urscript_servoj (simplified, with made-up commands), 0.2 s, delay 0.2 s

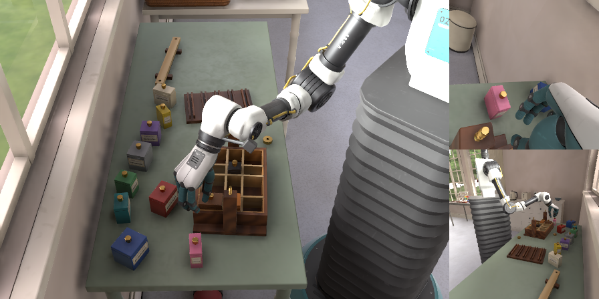R joints 10 19 101 20 -70 6, 503 -317 117, 3 7 -100, 100 -2 3, 22, tips 15 28 124, 24 65 126, 6 65 125, -10 40 66, -21 39 60. Torso joints 427. Base. Camera 1028 226 1030, -54 -47 -70, -66 75 0
servoj([0.1679, 0.3246, 1.7555, 0.3446, -1.2277, 0.1005])
rq_move(197)
set_thumb([0.015, 0.028, 0.124])
set_index([0.024, 0.065, 0.126])
set_middle([0.006, 0.065, 0.125])
set_ring([-0.010, 0.040, 0.066])
set_little([-0.021, 0.039, 0.060])
set_torso([0.427])
set_base([0.000, 0.000, 0.0000])

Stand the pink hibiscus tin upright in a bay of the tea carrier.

servoj([0.3670, 0.2110, 1.5257, 0.3837, -1.2228, -0.2526])
rq_move(198)
set_thumb([0.015, 0.028, 0.125])
set_little([-0.021, 0.039, 0.059])
